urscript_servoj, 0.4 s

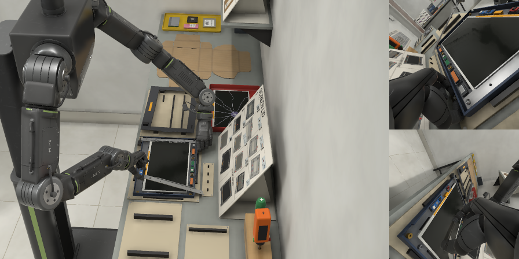R joints -6 39 -57 114 7 -30 -32, 284 -46 76, 50 0 -86, 3 100 2, 23, tips 13 15 105, 13 62 105, 5 38 53, -8 36 47, -18 36 42. L joints 40 25 -73 38 112 -52 -105, 474 182 -3, 0 0 -100, 0 100 0, 4, tips 15 -27 90, 15 -51 91, 5 -36 62, -8 -34 55, -18 -33 50. Torso joints 925. Base. Camera 497 -1325 1340, -2 77 -64, 100 5 2
servoj([-0.1030, 0.6736, -0.9979, 1.9814, 0.1159, -0.5286, -0.5648]) # right
rq_move(184) # right
set_thumb([0.013, 0.015, 0.105]) # right
set_index([0.013, 0.062, 0.105]) # right
set_middle([0.005, 0.038, 0.053]) # right
set_ring([-0.008, 0.036, 0.047]) # right
set_little([-0.018, 0.036, 0.042]) # right
servoj([0.7021, 0.4307, -1.2702, 0.6698, 1.9535, -0.9013, -1.8317]) # left
rq_move(242) # left
set_thumb([0.015, -0.027, 0.090]) # left
set_index([0.015, -0.051, 0.091]) # left
set_middle([0.005, -0.036, 0.062]) # left
set_ring([-0.008, -0.034, 0.055]) # left
set_little([-0.018, -0.033, 0.050]) # left
set_torso([0.925])
set_base([0.000, 0.000, 0.0000])

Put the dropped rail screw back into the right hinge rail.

servoj([-0.1021, 0.6732, -0.9980, 1.9817, 0.1163, -0.5298, -0.5649]) # right
rq_move(231) # right
set_thumb([0.014, 0.038, 0.098]) # right
set_index([0.016, 0.040, 0.098]) # right
set_ring([-0.008, 0.035, 0.047]) # right
servoj([0.7018, 0.4278, -1.2695, 0.6636, 1.9542, -0.9020, -1.8353]) # left
rq_move(255) # left
set_thumb([0.015, -0.032, 0.090]) # left
set_index([0.015, -0.047, 0.092]) # left
set_base([0.000, 0.000, 0.0001])
